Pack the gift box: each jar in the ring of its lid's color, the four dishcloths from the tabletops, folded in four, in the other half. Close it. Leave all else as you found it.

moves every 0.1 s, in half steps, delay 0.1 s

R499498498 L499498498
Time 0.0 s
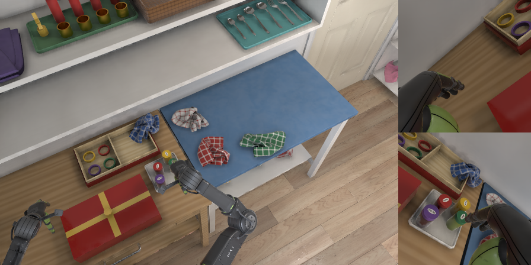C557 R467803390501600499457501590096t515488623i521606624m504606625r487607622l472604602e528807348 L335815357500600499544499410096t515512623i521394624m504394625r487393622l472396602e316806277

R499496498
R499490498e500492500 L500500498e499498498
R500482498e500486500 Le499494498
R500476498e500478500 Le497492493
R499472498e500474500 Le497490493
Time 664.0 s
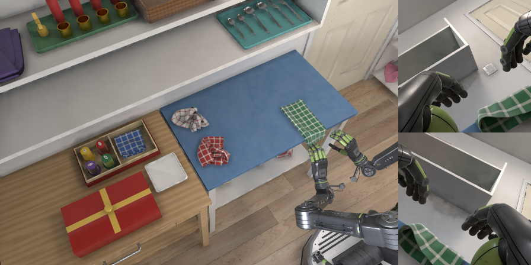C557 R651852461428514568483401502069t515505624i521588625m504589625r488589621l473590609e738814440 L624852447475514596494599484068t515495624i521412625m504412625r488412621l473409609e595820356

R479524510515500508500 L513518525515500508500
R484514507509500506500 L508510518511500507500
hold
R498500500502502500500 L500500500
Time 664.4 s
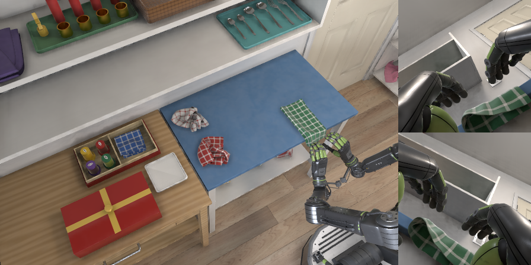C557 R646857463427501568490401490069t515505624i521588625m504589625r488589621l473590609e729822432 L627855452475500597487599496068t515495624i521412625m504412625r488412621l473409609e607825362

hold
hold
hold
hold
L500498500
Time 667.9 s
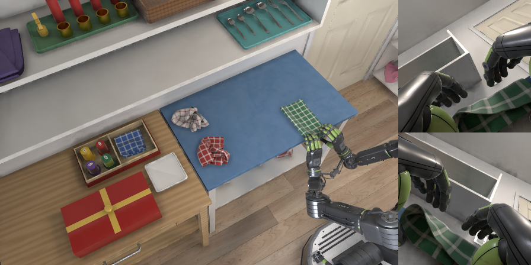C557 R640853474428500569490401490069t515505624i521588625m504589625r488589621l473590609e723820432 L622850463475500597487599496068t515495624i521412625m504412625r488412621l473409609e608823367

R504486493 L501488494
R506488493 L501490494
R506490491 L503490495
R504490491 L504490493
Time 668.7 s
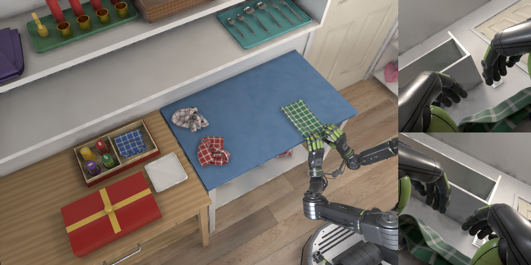C557 R641849471428500569490401490069t515505624i521588625m504589625r488589621l473590609e728818436 L623847461475500597487599496068t515495624i521412625m504412625r488412621l473409609e604821365

R506490491 L504490493
R504490491 L504492493
R504488491 L503492495
R504488491 L503492495
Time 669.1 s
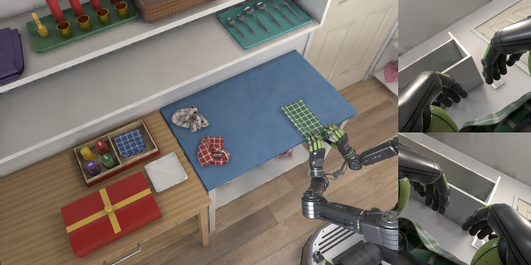C557 R642847469428500569490401490069t515505624i521588625m504589625r488589621l473590609e730817437 L623845460475500597487599496068t515495624i521412625m504412625r488412621l473409609e602820365

R503492495 L503492495
hold
hold
hold
R503498495
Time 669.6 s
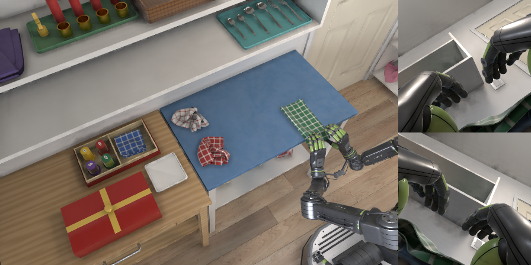C557 R642846469428500569490401490069t515505624i521588625m504589625r488589621l473590609e731816438 L623845459475500597487599496068t515495624i521412625m504412625r488412621l473409609e601819365

R504498491 L503498495
R507500489 L504496491
R505500489
L503498497
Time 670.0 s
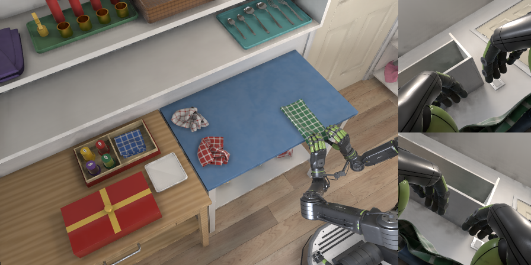C557 R643846467428500569490401490069t515505624i521588625m504589625r488589621l473590609e732816438 L624844458475500597487599496068t515495624i521412625m504412625r488412621l473409609e601819364

hold
R502498500
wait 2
Rt500507500i500495500m500495500r500495500l500497500 L500498498t500495500i500506500m500505500r500505500l500504501
R500500500l500496500 L500500498l500505501
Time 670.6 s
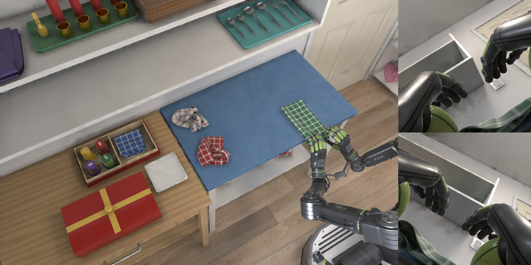C557 R644846467428500569490401490069t515505624i521588625m504589625r488589621l473590609e732816438 L624845458475500597487599496068t515495624i521412625m504412625r488412621l473409609e601819364

R500502500i500495500m500495500r500494500l500497500 L500504498t500495500i500506500m500505500r500505500
R500504498t500505500i500495500m500495500r500495500l499501499 L500504498t500495500i500505500m500505500r500505500l500503500
R502502499t500504500i500495500m500495500r500495500l499503498 L499502498t500496500i500505500m500505500r500505500l500503499
R502502499t500504500i500495500m500495500r500495500l499503498 L499502498t500496500i500505500m500505500r500505500
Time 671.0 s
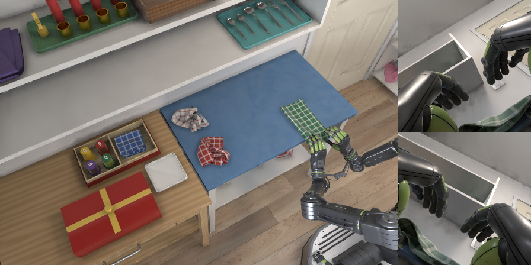C557 R644847467428500569490401490056t515512624i521582625m504583626r488583621l474582611e732817437 L624845458475500597487599496057t515490624i521419625m504417626r488417622l473415610e601820364

R502502500t500504500i500495500m500495500r500495500l499508498 L499502498t500496500i500505500m500505500r500505500l500503500
R500502500t499504500i500495500m500494500r500495500 L500502498t500496500i500505500m500505500r500505500l500505500
R500502500t499504500i500495500m500494500r500496500 L500502498t500496500i500505500m500505500r500505500l500506500
Rt500504500i500495500m500494500r500496500 L500502498t500496500i500504500m500505500r500505500
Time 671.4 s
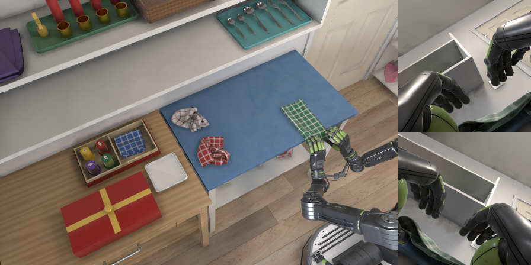C557 R644848467427500569490401490045t515517624i521576625m504576626r488576621l473588610e731817437 L624846458475500597487599496045t515485624i521425625m504424626r488424622l473419609e602820364

R502502499t500504500i500495500m500494500r500496500 L499502498t500496500i500504500m500506500r500505500l500505500
R502502500i500495500m500494500r500496500 L499502498t500496500i500504500m500505500r500505500l500505500
R502502500t500503500i500495500m500494500r500496500 L499504498t500496500i500504500m500506500r500505500l500505500
R502502500t500503500i500495500m500494500r500496500 Lt500495500i500504500m500506500r500505500l500505500
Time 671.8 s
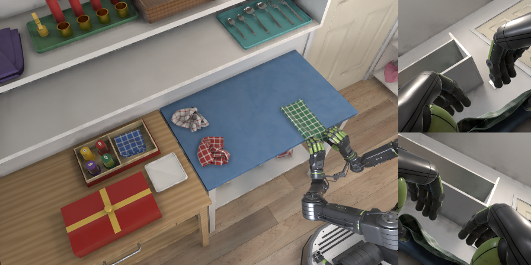C557 R644849467427500569490401490034t515521624i521570625m504569626r488572621l472590609e731818436 L623847458475500597487599496035t515480624i521430625m504430626r488430622l473426609e602821364

Rt500503500i500495500m500494500r500496500 L500502498t500495500i500504500m500506500r500505500l500505500
R500502498t500503500i500495500m500494500r500496500 L500502498t500495500i500504500m500506500r500505500l500505500
R502502499t500498500i500495500m500494500r500496500 L500504498t500495500i500504500m500506500r500505500l500505500
R502502500i500495500m500494500r500496500 L500504498t500495500i500504500m500506500r500505500l500505500
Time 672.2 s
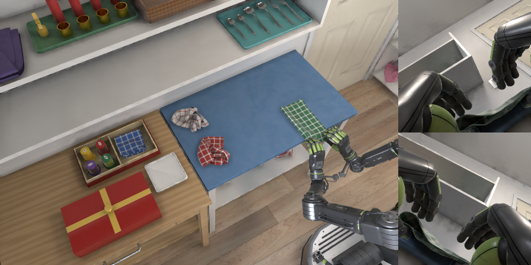C557 R644850468428500569490401490024t515524624i521564625m504561626r488567621l472590609e731818436 L623848458475500597487599496024t515475624i521435625m504437626r488436622l473432609e603821364

R502502500i500495500m500494500r499496500 L500502498t500495500i500505500m500506500r500505500l500505500
R500502498i500495500m500494499r499496500 L500502498t500495500i500505500m500506500r500505500l500505500
R500502498i500495500m500494499r500496500 L500502498t500495500i500505500m500506500r500505500l500505500
R500502500i500494500m500494500r500496500 L500502498t500495500i500505500m500506499r500505500l500505500
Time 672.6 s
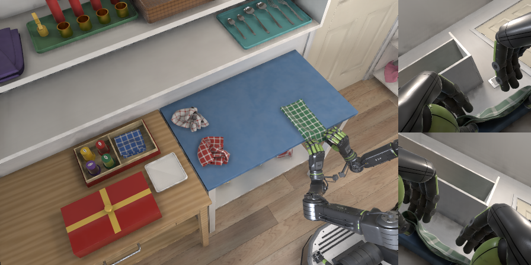C557 R644851468428500569490401490020t515522624i521558626m504554626r487562621l472590609e730819435 L623849458475500597487599496012t515469625i521441625m504445626r488442622l472438609e604822364

R502502500i500494500m500495500r500496500 L499502498t500495500i500505500m500506499r500505500l500505500
Ri500494499m500496500r500496500 L499502498t499495500i500505500m500505500r500505500l500505500
R500500498i500494498r500496500 Lt499494500i500505500r500505500l500505500
Rt500505500i500497499r500490500 Lt500493499i500506499r500505500l500505500
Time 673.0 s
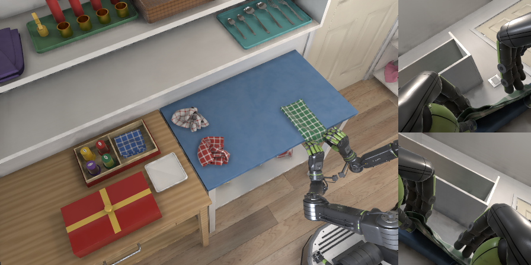C557 R644852468428500569490401490014t515521624i521552626m504548625r487558621l472590609e730819435 L623850457475500597486599496001t515465625i521446626m504451625r488447622l472444609e604822364

Rt501511499i499497499m501498499 L500498498t500492499i500506498l500505500
Rt501516497i499495498m501496498r500493500 Li500504499m500503498
Rt501514497i499493498 Lt501487496i499506498m500505497
Rt501510497i500494498 Lt501482494i499509497m500506497
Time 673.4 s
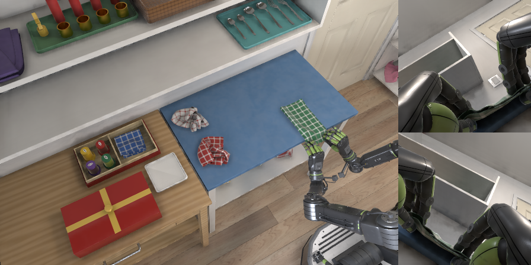C557 R644852468428500569490401490001t516530623i520546624m504545625r487548621l472590609e730820435 L623851457475500597487599496000t515464626i522448626m504451627r488453622l472450609e604822364

Lt502480493i499511496m501507497
Rt501510497i499493497
Rt501511497
Lm500507496
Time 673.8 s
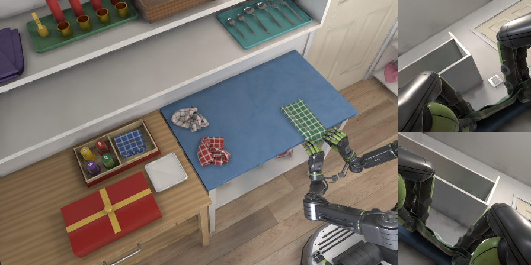C557 R644852468428500569490401490000t516531623i521546624m504545624r487547622l472590609e730820435 L623851457475500597487599496000t515463626i522449626m504451627r488453622l472451609e604822364

Lt501480493
hold
hold
R499482504498500500500e503484515 L500484502498500500500
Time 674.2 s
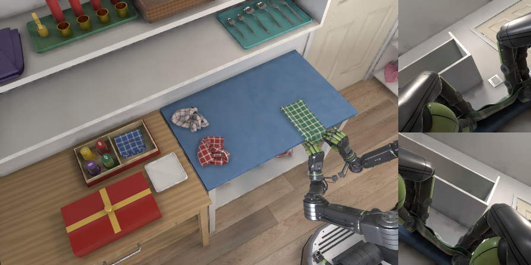C557 R644852468428500569490401490000t515532623i520546624m504545625r487547622l472590609e730820435 L623851457475500597486599496000t515463626i522449626m503452626r488453622l472451609e604822364

R498464508497500497500e512470527 L497468503497500497500
R495448513493500496500 L494452507495500497500
R492438517491500496500 L494442509491500496500
R492430517489498493500 L493434511487500493500
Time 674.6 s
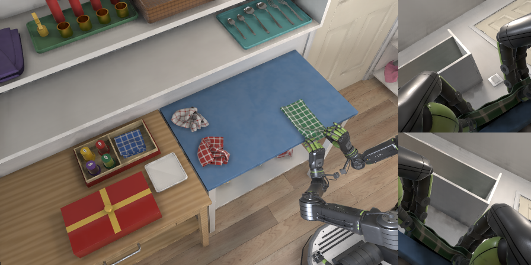C557 R643844471428504569488401494000t515532623i520546624m504545625r487547622l472590609e733814439 L622843459475504597489599493000t515463626i522449626m503452626r488453622l472451609e599819363

R492426515486498491500 L493430511486500491500
R495424511482500490500e537438537 L494428509484500490500i498510496e452452493
R495426511482500490500 L494426509482500490500
R493428511482498488500 L493426511482502490500
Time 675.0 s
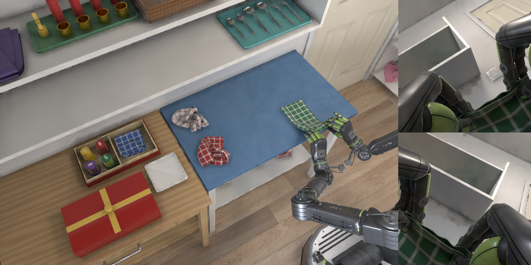C557 R642830474428517568482402506000t515532623i520546624m504545625r487547622l472590609e740802448 L620830461475517595496598481000t515463626i522449626m503452626r488453622l472451609e589810361

R493426511482500488500 L493426511482502490500
R496426507482500490500e527442518 L494428509482500490500e470452495
R496426507482500490500e523440518 L494426507482500490500e473448500
R496424507482500490500e522444513 L496424507483500492500
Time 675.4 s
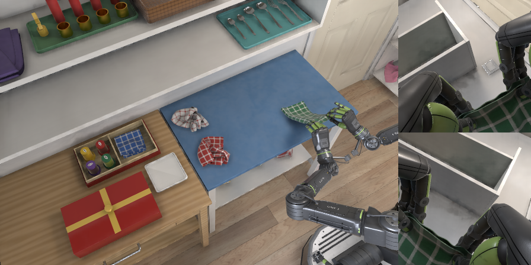C557 R640815476430533564473406519000t515532623i520546624m504545625r487547622l472590609e747791452 L619815464478533592504594467000t515462626i522449626m503452626r488453622l472451609e582800359

R497428505484498490500e518446510 L497426505483500492500
R497426503487498493500e514442509 L497426503485500492500
R500426502487500493500 L500426502485500492500
R500426502486500491500 L500426502488500491500
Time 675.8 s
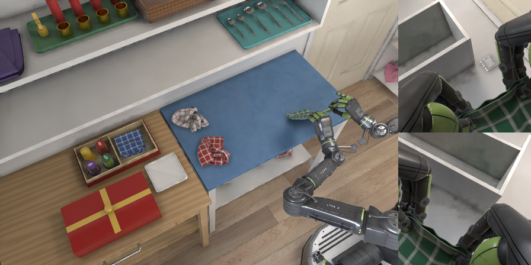C557 R639800478433544559467410530000t515532623i520546624m504545625r487547622l472590609e751778455 L618800465480545587510589456000t515462626i522449626m503452626r488453622l472451609e577789359

R500426500486500491500 L498426500488500491500
R501426496488500491500e508438500 L500428498485500492500e489440504
R503428495487500493500e507434497 L503428495485500492500e494438507
R506430491487500493500e509436496 L504428491487500493500e495440505
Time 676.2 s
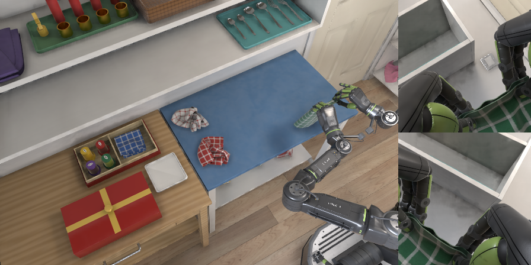C557 R639785478436554554461416539000t515532623i520546624m504545624r487547622l472590609e753766455 L618785465483555582515584447000t515462626i522449626m503452626r488453622l472451609e574778360

R507432487487500493500e512440493 L507432487487500493500
R508440485489500493500 L505440487489500495500
R505452487491500494500 L505452487493500496500
R504464491 L504464491495500497500
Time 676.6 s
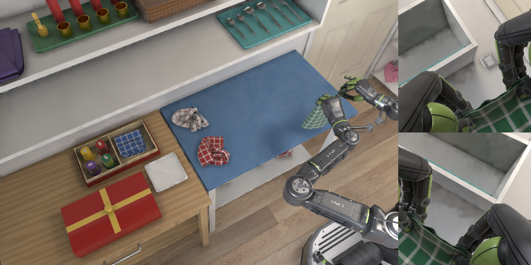C557 R641772475439562549458422546000t515532623i520546624m504545624r487547622l472590609e756753454 L620772463486562577519578441000t515462626i522449626m503452626r488453622l472451609e574766360

R503474495497500497500 L503474495495500497500
R503486497 L503486497
hold
hold
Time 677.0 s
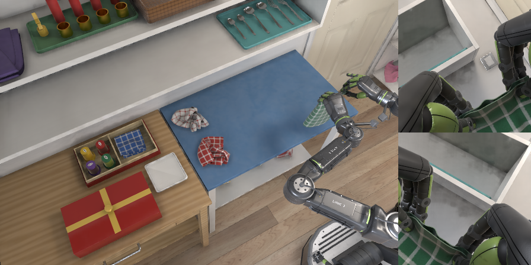C557 R641768474440564547456424548000t515532623i520546624m504545624r487547622l472590609e756749453 L620768462488565575521576438000t515462625i522449626m503452626r488453622l472451609e574762360

hold
hold
B501503500
B502509500
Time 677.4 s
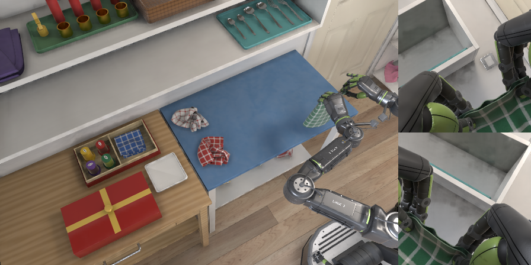C557 R641768474440564547456424548000t515532623i520546624m504545624r487547622l472590609e756749453 L620768462488565575521576438000t515462625i522449626m503452626r488453622l472451609e574762360

L497498497 B504515500
B506521500
B508527500
B509533500
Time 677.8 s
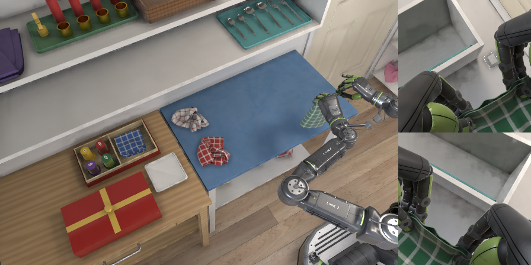C557 R636768473440564547456424548000t515532623i520546624m504545624r487547622l472590609e750749452 L615768461487565575520576438000t515462625i522449626m503452626r488453622l472451609e568762359

B511539500
B512544500
B514549501
B515553501
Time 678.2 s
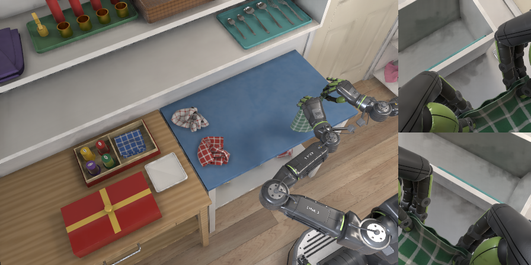C557 R617768469440564547456424548000t515532623i520546624m504545624r487547622l472590609e734749448 L596768456487565575521576438000t515462625i522448626m503452626r488453622l472451609e551762355

B516557500
B517561500
B517563501
B518567501
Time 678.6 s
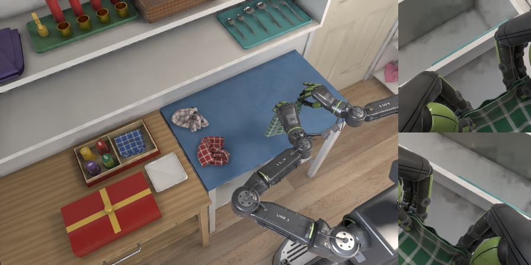C557 R591768463440564547456424548000t515532623i520546624m504545624r487547622l472590609e710749443 L570768451487565575521576438000t515462625i522448626m503452626r488453622l472451609e527762349

B519568500
B520568500
B519569500
B519570500
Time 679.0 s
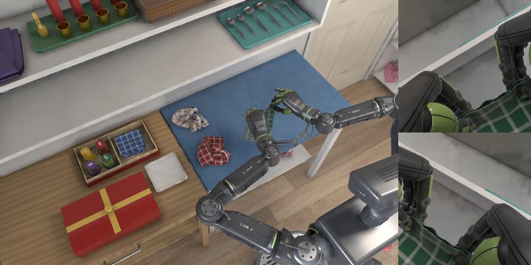C557 R561768456440564547456424548000t515532623i520546624m504545624r487547622l472590609e680749436 L540768444487565575521576438000t515462625i522448626m503452626r488453622l472451609e497762343

B519569500
B519569501
B518566501
B518564501
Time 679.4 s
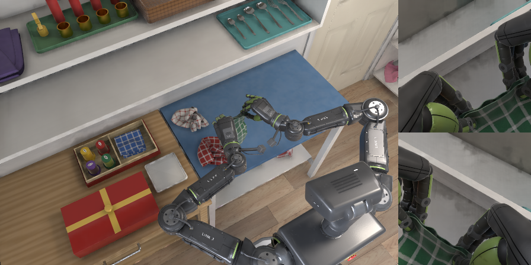C557 R530768449440564547456424547000t515532623i520546624m504545624r487547622l472590609e650749429 L510768436487565575521576438000t515462625i522448626m503452626r488453622l472451609e467762335

B518561500
B517559500
B515555500
B514551500
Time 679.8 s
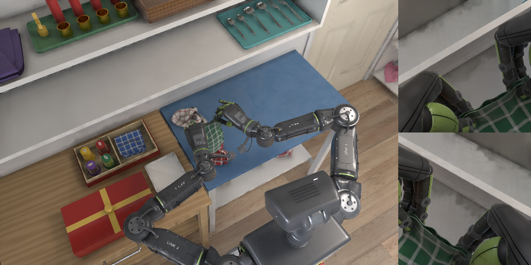C557 R507768444440564547456424547000t515532623i520546624m504545624r487547622l472590609e622749423 L486768431487565575521576438000t515462625i522448626m503452626r488453622l472451609e440762329

B513546500
R506496499 B511541501
B510536501
B509530500
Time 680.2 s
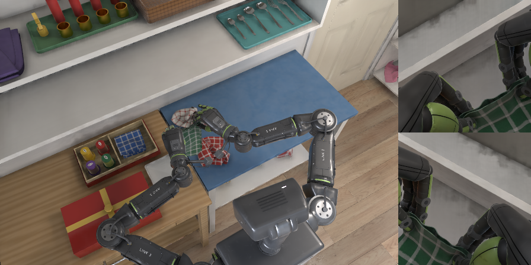C557 R484768438440564547456424547000t515532623i520546624m504545624r487547622l472590609e602749418 L463768426487564575521576439000t515462625i522448626m503452626r488453622l472451609e419762324

B507525500
B505518500
B503512500
B502506500
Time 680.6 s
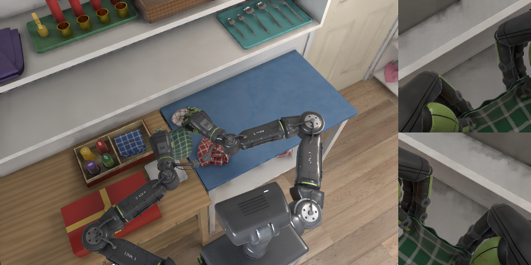C557 R474768436440564547456424547000t515532623i520546624m504545624r487547622l472590609e591749416 L453768423487564575521576439000t515462625i522448626m503452626r488453622l472451609e408762322

B502506500
B505515500
B509528499
B513540500
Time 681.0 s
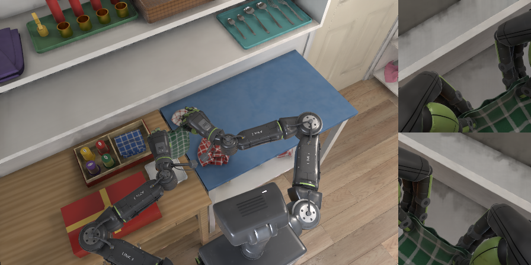C557 R472768436439564547457423548000t515532623i520546624m504545624r487547622l472590609e586749415 L451767423487564575520576438000t515462625i522448626m503452626r488453622l472451609e404762321

B516550500
B519556500
B519557500
B518555500
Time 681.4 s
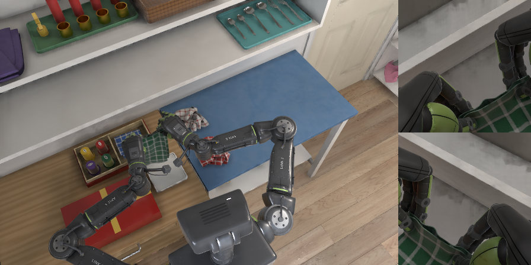C557 R449768431440564547456424547000t515532623i520546624m504545624r487547622l472590609e565749411 L429768419487565575521576439000t515462625i522448626m503452626r488453622l472451609e383763316

B516549500
B514540500
B510529500
B505516500
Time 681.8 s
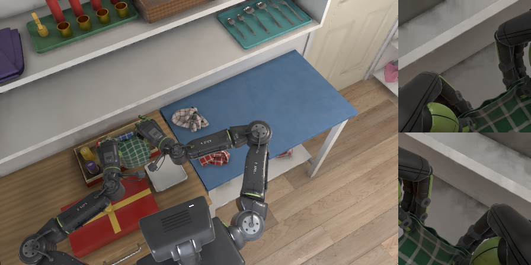C557 R425768427440564547456424547000t515532623i520546624m504545624r487547622l472590609e544749407 L405768415487564575521576439000t515462625i522448626m503452626r488453622l472451609e361762313

hold
hold
hold
hold
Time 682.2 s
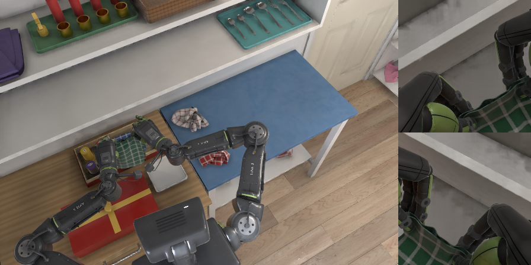C557 R424768427439564547456424547000t515532623i520546624m504545624r487547622l472590609e540749406 L404768414487564575521576439000t515462625i522448626m503452626r488453622l472451609e357762313

hold
hold
hold
hold
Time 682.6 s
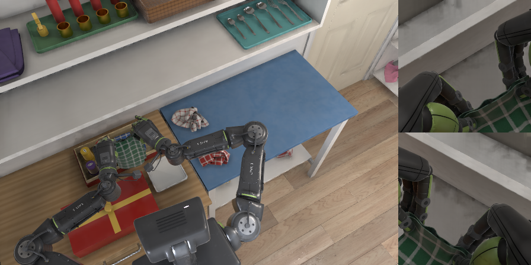C557 R424768427440564547456424547000t515532623i520546624m504545624r487547622l472590609e539749406 L403768414487565575521576438000t515462625i522448626m503452626r488453622l472451609e357762312

hold
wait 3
R500498498
hold
hold
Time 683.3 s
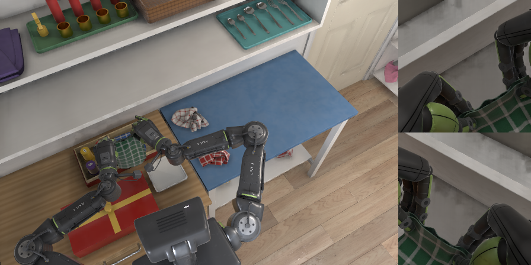C557 R424768427440564547456424547000t515532623i520546624m504545624r487547622l472590609e539749406 L403768414487565575521576439000t516462625i522448626m503452626r488453622l472451609e357762312

hold
hold
hold
hold
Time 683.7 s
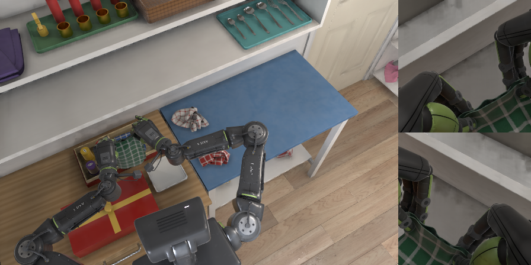C557 R424768427440564547456424547000t515532623i520546624m504545624r487547622l472590609e539749406 L403768414487565575521576439000t516462625i522448626m503452626r488453622l472451609e357762312

hold
hold
hold
hold
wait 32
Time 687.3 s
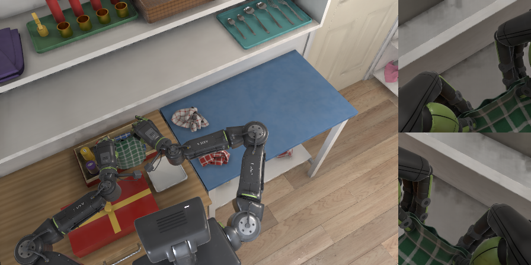C557 R424768427440564547456424547000t515532623i520546624m504545624r487547622l472590609e539749406 L403768414487565575521576438000t516462625i522448626m503452626r488453622l472451609e357762312

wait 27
R500498510498500500500 L500500510498500500500
R498500524497500497500 L497502524497500497500
R497502532495500497500 L496504534495500497500
R496502534495500497500 L496504534495500497500
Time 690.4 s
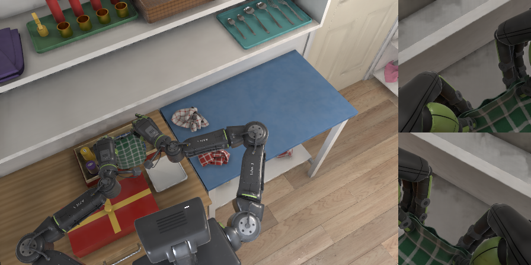C557 R424768429440565546455425548000t515532623i520546624m504545624r487547622l472590609e539749406 L403768417488566574522575437000t516462625i522448626m503452626r488453622l472451609e358762314

R496502534495500497500 L496504534497500497500
R494504534495500497500 L495504532497500497500
R493506531495502497500e487496501 L493506531495500497500
R491508529495502497500e485494501 L493510531495502497500e510494517
